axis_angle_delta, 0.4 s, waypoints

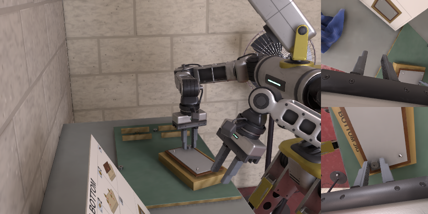R 360 -111 66, 0 0 -100, 99 14 0, 25. L 404 281 165, 39 -17 -90, 23 -93 28, 33. Base. Camera 718 1004 585, -21 -93 -31, -97 23 -2

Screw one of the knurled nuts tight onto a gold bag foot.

right position: 0.0 0.0 0.0; rotation: 0.01 -0.01 1.00 51.4
left position: 0.0 0.0 0.0
base: 0.0 0.0 0.0
